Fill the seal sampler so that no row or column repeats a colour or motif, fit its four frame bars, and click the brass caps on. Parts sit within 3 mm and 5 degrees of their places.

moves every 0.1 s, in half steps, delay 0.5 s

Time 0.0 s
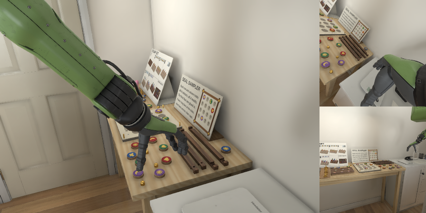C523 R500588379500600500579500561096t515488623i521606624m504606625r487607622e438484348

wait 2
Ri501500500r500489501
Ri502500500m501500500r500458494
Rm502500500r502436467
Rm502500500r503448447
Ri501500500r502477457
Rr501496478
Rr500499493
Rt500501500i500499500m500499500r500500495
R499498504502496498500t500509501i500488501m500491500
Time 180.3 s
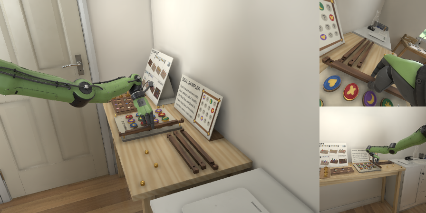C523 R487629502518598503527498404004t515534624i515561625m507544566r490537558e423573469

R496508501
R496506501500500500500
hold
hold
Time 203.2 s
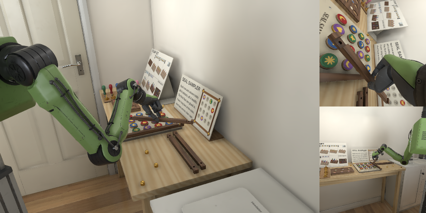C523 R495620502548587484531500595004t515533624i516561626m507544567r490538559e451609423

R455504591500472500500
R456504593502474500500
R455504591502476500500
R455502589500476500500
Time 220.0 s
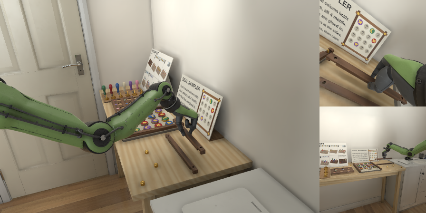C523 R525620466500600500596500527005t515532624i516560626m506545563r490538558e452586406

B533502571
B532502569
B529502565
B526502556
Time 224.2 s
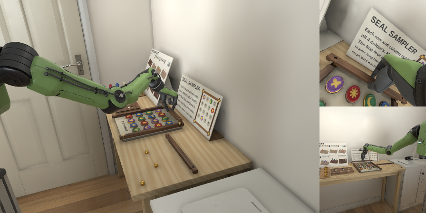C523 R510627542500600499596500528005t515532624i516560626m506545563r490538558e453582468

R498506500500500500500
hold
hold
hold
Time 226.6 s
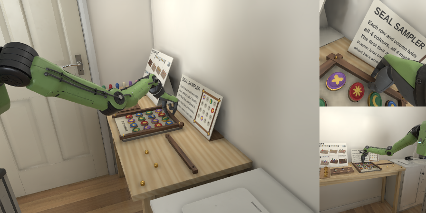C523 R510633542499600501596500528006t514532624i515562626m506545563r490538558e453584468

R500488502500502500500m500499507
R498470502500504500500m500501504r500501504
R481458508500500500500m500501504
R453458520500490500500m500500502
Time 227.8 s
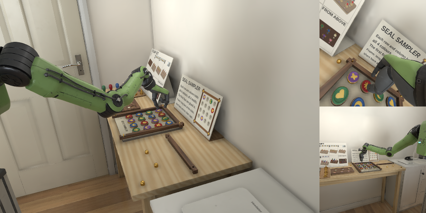C523 R494624549499600501591500541014t515527624i515567626m507544573r490540566e447588468

R468504515500488500500
R485502507
hold
R498500502500500500500
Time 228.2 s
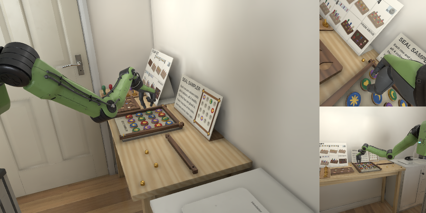C523 R476625556500600500579500562014t515527624i515567626m507544574r490540566e440593469

hold
B498500496
B494500486
B487500471
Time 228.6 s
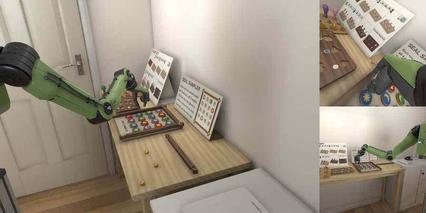C523 R470626558500600500574500568014t515527624i515567626m507544574r490540566e438594470

R503498495 B480501456
R503498493 B475501443
R501498494 B471502435
B469502431
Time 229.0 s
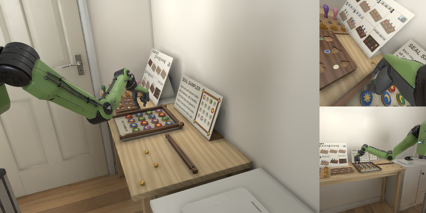C523 R472626557500600500574500567014t515527624i515567626m507544574r490540566e439594468

B468502431
B469502433
B472502438
B477501448
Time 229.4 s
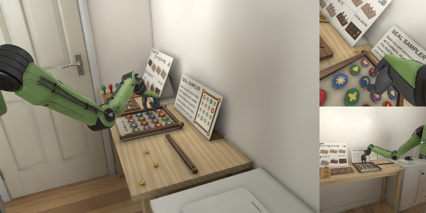C523 R491626529500600500583500556014t515527624i515567626m507544574r490540566e446594443

B482501461
B489501475
R501500504 B495500489
R501500504
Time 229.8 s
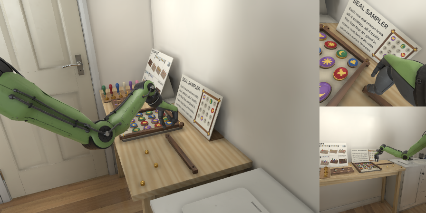C523 R511626484500600500593500537014t515527624i515567626m507544574r490540566e449594410

hold
R500500500
hold
hold
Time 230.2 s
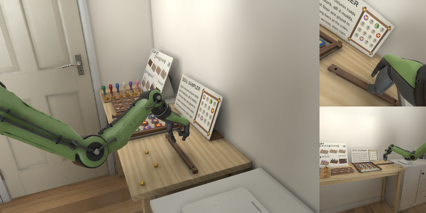C523 R517626461500600500596500527014t515527624i515567626m507544574r490540566e448594397

hold
hold
R498522492t500497500i500502500
R497544486
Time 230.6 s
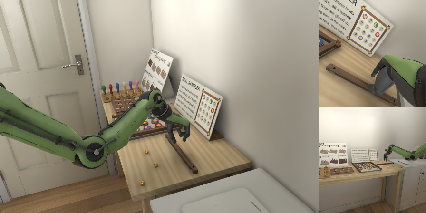C523 R516626462500600500596500527014t515527624i515567626m507544574r490540566e448594398

R498550490
R498544498500498500500
R498528500
hold
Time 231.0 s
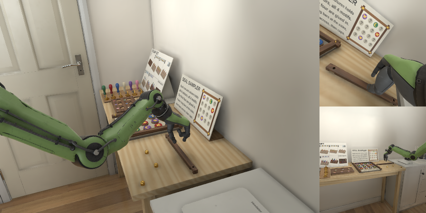C523 R517626461500600500596500527014t515527624i515567626m507544574r490540566e447594397

R500500500500500500500
hold
Rt500504500i500495500
Rt500505500
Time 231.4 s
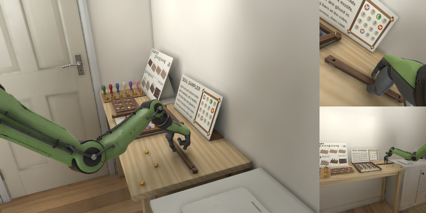C523 R516636460500600500596500528017t515524624i515569626m507544574r490540566e446596395

Ri500494500
Rt500504500i500494500
Rt500504500i500494500
Ri501494500
Rt500499500i500498499
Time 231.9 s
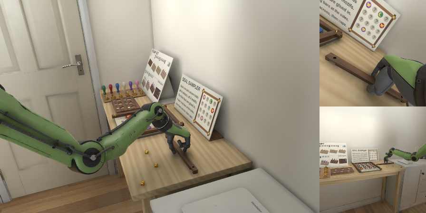C523 R516637459500600500596500528015t515526624i515567626m507544574r490540566e446596395

Rt501506498i502492497r500501499
Rt501513496i502487495m500500497r500500497
Rt502518494i503483494
Rm500500497r500500497
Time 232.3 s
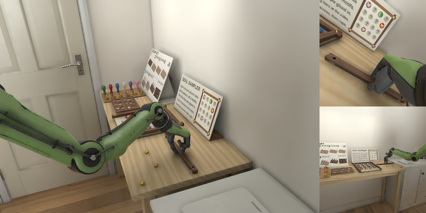C523 R516637460500600500596500528007t515530624i515561626m507544574r490540566e446596395

Rm500500497r500500497
Rm500500497r500500497
Rm500500497r500500497
hold
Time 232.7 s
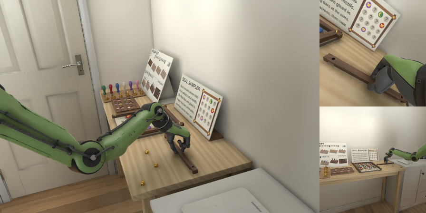C523 R516637459500600500596500528006t515531624i516559625m507544572r490540564e446596395

Rm500500497r500498499
hold
hold
hold
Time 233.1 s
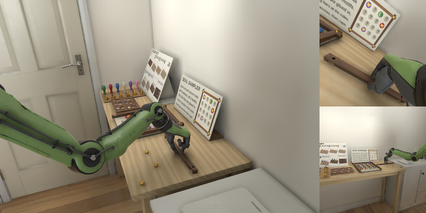C523 R516637459500600500596500528005t515531624i516559625m507544569r490540561e446596395

hold
hold
hold
hold
hold
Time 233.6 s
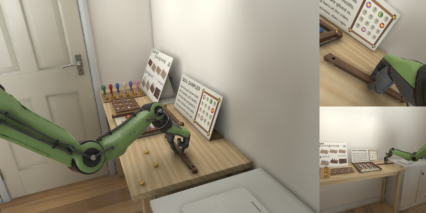C523 R516637459500600500596500528005t515531624i516559625m507544565r490538559e446596395

hold
R500476500500502500500
R499454496500506500500
R501438477500514500500
R503434456500522500500
R504454438500528500500
R504478428500534500500
R505492425500536502500
R504498430498536502500
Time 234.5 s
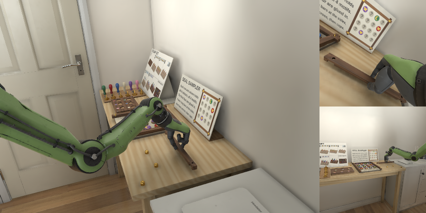C523 R516628457500600500597500523005t515531624i516559625m507544565r490538559e447595394

R504500432498534500500
R505498436500534500500
R504498438500536500500
R502500442498536500500
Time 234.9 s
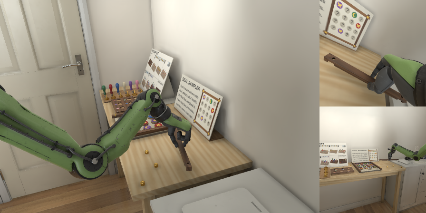C523 R518622443500600501600500499005t515531624i516559625m507544565r490538559e450595385

R502500449498534500500
R503498456500530500500
R503498465500526500500
R501498475498518500500
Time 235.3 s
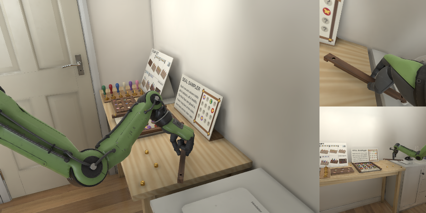C523 R519622429500600501596500472005t515531624i516559625m507544565r490538559e452594377

R499500486498510500500
hold
hold
R500498500
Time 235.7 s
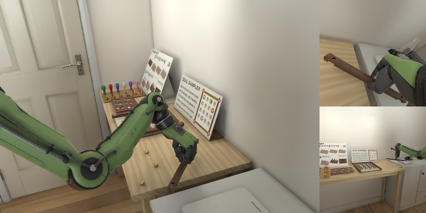C523 R519622419500600501587500451005t515531624i516559625m507544565r490538559e454592373

B500500501
B500500506
B499500516
B498500529
R498500502 B497500540
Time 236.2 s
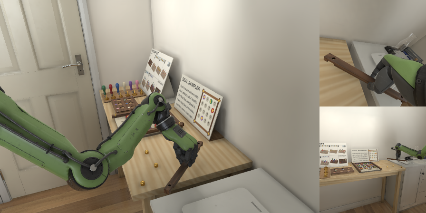C523 R519622418500600500585500447005t515531624i516559625m507544565r490538559e454592373

B497500550
R498498502500500500500 B496500559
R498498502 B496500566
B496500571
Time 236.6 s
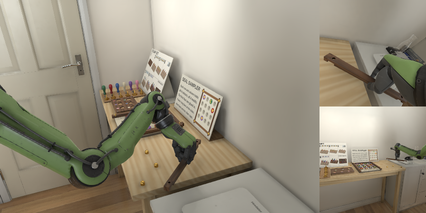C523 R517622425500600500587500451005t515531624i516559625m507544565r490538559e454592378

B495500575
R498500500 B495500577
B495500577
B495500576
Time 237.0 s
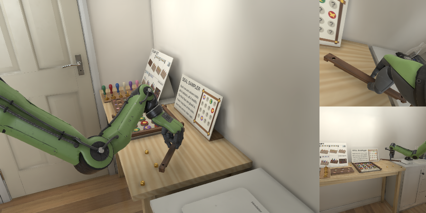C523 R506622453500600500594500467005t515531624i516559625m507544565r490538559e453592395

B495500573
B496500567
B496500560
B497500552
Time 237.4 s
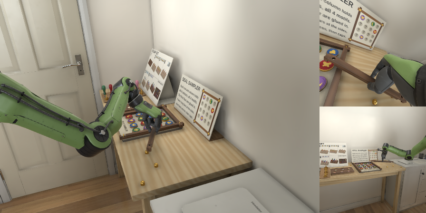C523 R484622485500600500599500489005t515532624i516559625m507544565r490538559e446592417

B497500543
R500500500 B498500532
R502500500 B499500520
hold
